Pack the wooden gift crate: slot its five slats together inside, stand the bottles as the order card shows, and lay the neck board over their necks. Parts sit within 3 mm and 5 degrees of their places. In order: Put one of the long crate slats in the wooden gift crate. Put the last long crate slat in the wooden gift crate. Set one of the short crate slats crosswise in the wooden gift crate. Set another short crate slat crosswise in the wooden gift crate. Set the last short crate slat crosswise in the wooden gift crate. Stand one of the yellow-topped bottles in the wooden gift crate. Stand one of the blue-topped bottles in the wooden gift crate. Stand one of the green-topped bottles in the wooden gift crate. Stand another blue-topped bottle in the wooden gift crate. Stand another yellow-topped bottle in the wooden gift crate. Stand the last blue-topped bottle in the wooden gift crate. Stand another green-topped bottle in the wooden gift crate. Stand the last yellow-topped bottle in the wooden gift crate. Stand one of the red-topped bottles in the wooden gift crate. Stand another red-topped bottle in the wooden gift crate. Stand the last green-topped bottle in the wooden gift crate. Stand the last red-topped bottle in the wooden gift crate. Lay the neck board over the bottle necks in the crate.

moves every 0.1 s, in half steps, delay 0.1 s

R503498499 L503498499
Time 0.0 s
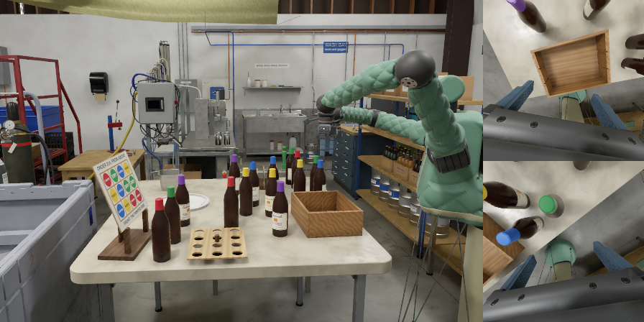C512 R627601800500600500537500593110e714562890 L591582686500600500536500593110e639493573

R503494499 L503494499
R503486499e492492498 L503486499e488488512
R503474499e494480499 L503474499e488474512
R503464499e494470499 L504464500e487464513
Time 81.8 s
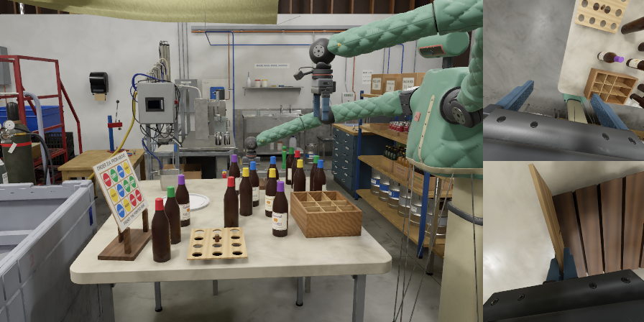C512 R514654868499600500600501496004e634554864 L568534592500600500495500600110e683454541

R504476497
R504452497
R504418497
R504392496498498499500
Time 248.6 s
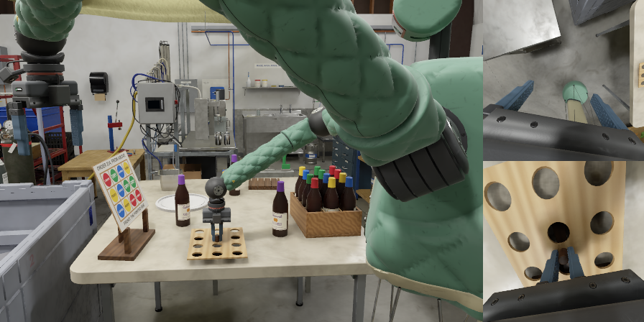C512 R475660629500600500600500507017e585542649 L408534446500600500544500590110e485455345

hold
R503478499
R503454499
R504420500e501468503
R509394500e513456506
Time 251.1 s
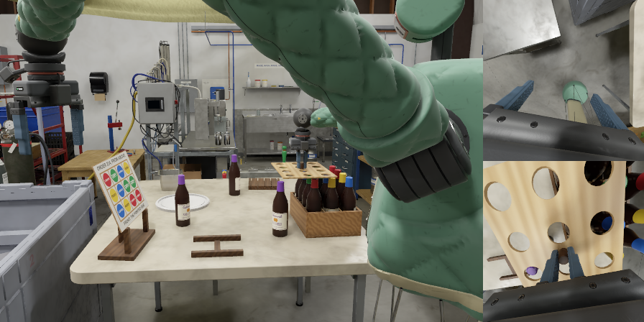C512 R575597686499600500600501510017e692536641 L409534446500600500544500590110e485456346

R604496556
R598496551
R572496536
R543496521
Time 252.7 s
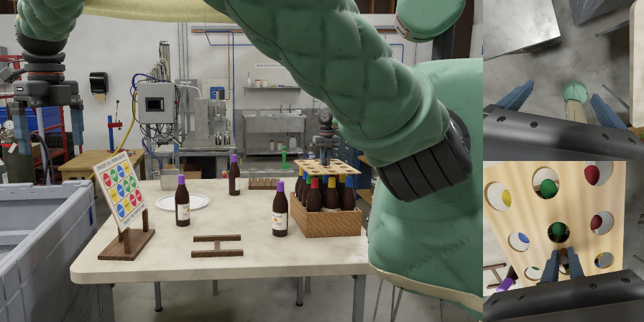C512 R595597697500600500599500510017e705541633 L408534446500600500544500590110e484456346

R500512496
R500530496e487500509
R499534497e487502509
R499532497
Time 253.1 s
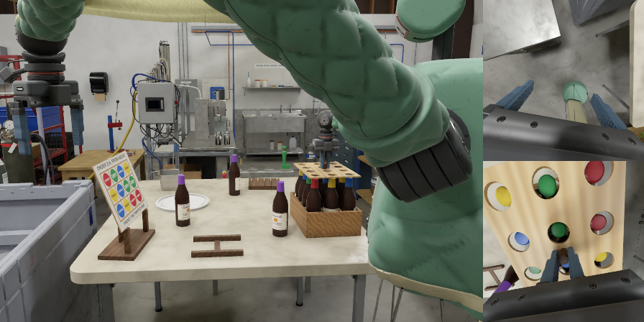C512 R594603697500600500599500510017e705542633 L409534446500600500544500590110e484456346

R500542496
R502550496
R502544496
R502532496
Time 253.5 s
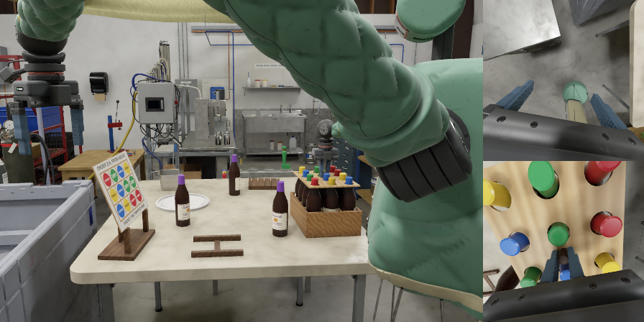C512 R594614697500600500599500510017e704541634 L409534446500600500544500590110e484456346

R502522496
R502514496
R503508495
R503508495
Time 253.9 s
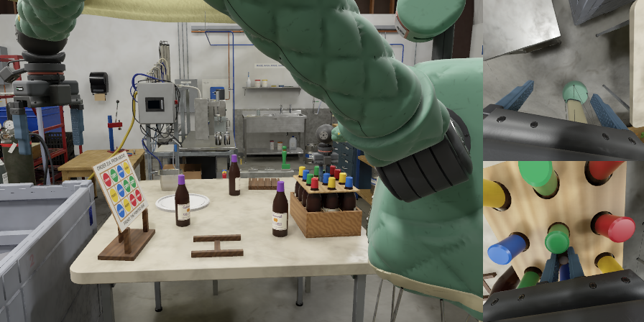C512 R594617697500600501599500510017e703540634 L409534446500600500544500590110e484456346

hold
hold
R501496498500500500500
hold
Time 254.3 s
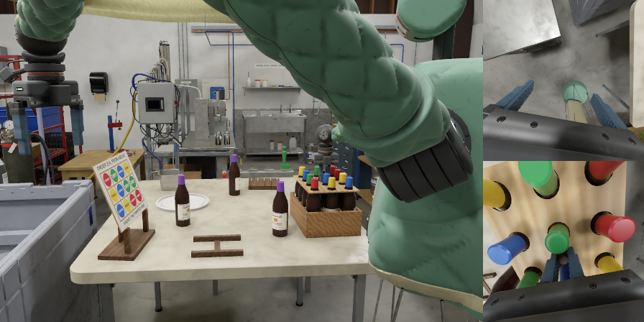C512 R594617697500600501599500510017e703540634 L409534446500600500544500590110e484456346

hold
hold
R502494496
hold
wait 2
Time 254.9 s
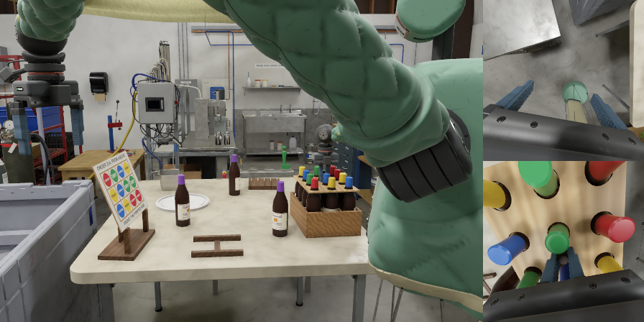C512 R594617697500600500599500510017e703540634 L409534446500600500544500590110e484456346

R502496496500500500513
hold
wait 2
R500494496
R500484496499500502500
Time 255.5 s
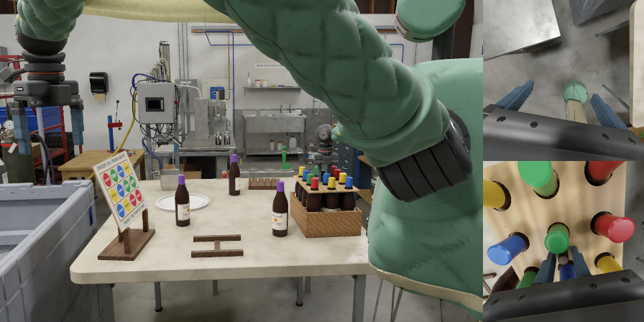C512 R594617697500600500599500510030e703540634 L409534446500600500544500590110e484456346

R501464494
R504430493
R504400488502500501540e504504497
R505386471e507508495
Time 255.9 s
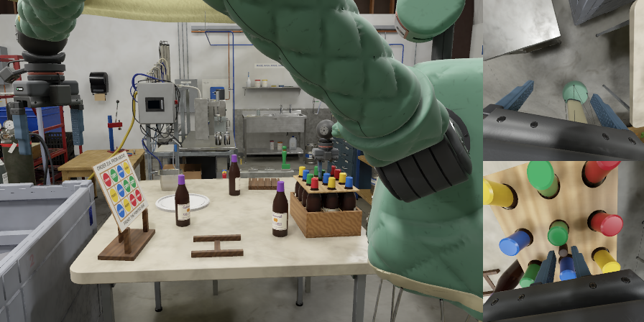C512 R594603696499600500599501510030e705541633 L409534446500600500544500590110e484456346

R508384453e511506492
R515396434e512506490
R517404417e519510485
R519416407e516510486
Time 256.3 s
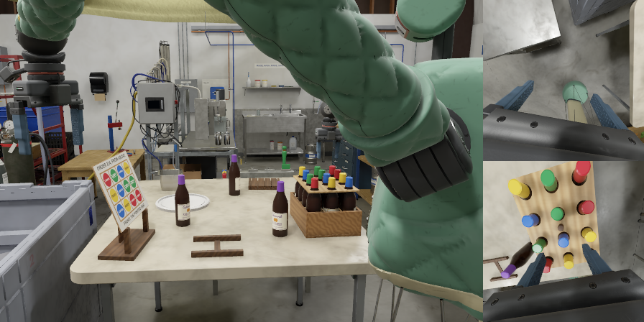C512 R597583685499600501599501510070e711544628 L409534446500600500544500590110e484456346

R517432408498500499500e515506487
R515462429e512506490
R508480453e504506496
R505492476e494500504
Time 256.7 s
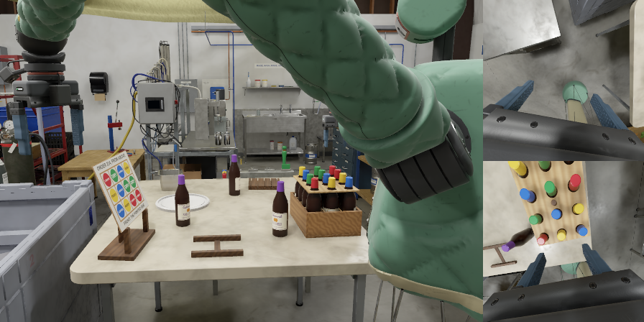C512 R600571668499600501600501510070e716546624 L409534446500600500544500590110e484455346

Re492494507
hold
R500496496
hold
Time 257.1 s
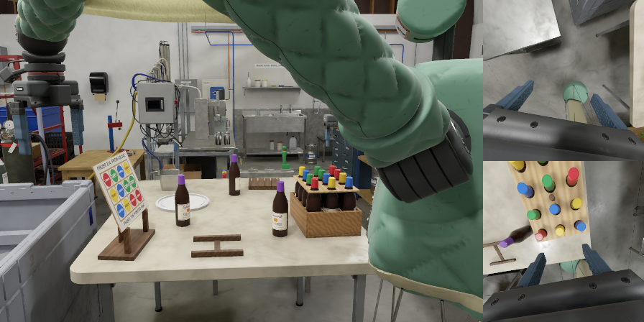C512 R600571667499600500600501510070e716546624 L408534446500600500544500590110e484456346

hold
hold
hold
R500498496
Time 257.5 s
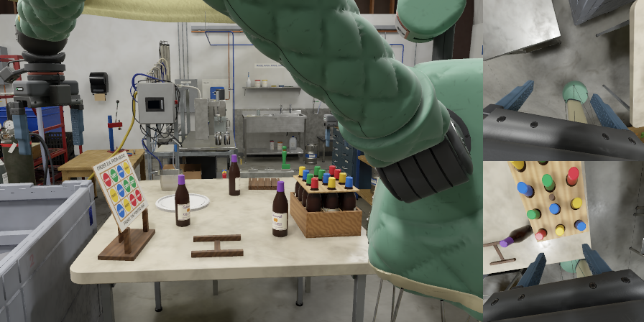C512 R600571667499600500600501510070e716546624 L409534446500600500544500590110e484456346

hold
hold
hold
hold
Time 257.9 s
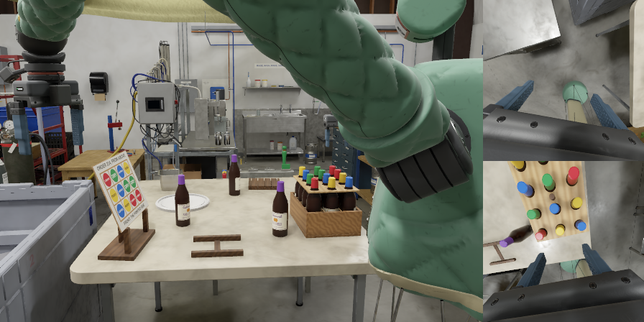C512 R600571667499600500600501510070e716546624 L409534446500600500544500590110e484456346

hold
hold
hold
hold
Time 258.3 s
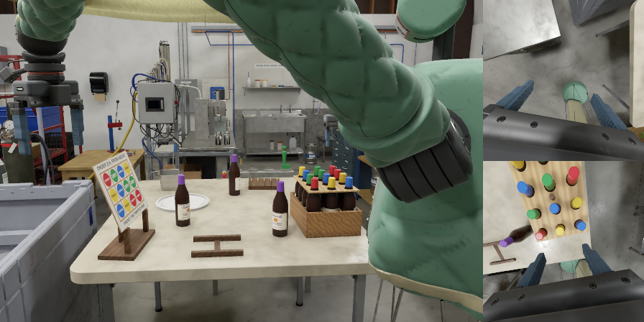C512 R600571667499600500600501510070e716546624 L409534446500600500544500590110e484456346

hold
